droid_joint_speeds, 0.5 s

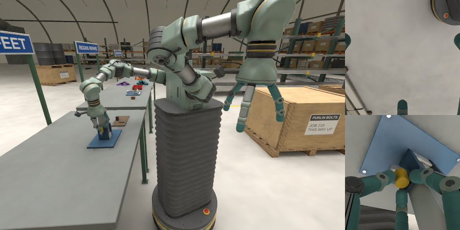R joints 105 9 -116 75 -101 99 -39, 547 -70 111, -6 -18 -98, -35 -92 19, 24, tips 0 -20 147, 18 9 146, -18 9 146. L joints 123 19 61 100 13 124 97, 165 588 358, 0 0 -100, 0 -100 0, 142, tips 0 82 147, 71 -41 147, -71 -41 147. Torso joints 374. Base. Camera 519 863 516, -39 -84 -37, -91 42 1

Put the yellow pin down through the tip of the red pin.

[0.25, -0.29, 0.08, -0.25, 0.16, 0.31, -0.14, 0.31, 0.000, -0.073, 0.001, 0.061, 0.035, 0.002, -0.061, 0.036, 0.002, 0.00, 0.00, 0.00, 0.00, 0.00, 0.00, 0.00, 0.00, 0.000, 0.000, 0.000, 0.000, 0.000, 0.000, 0.000, 0.000, 0.000, 0.000, 0.000, 0.000, 0.000]
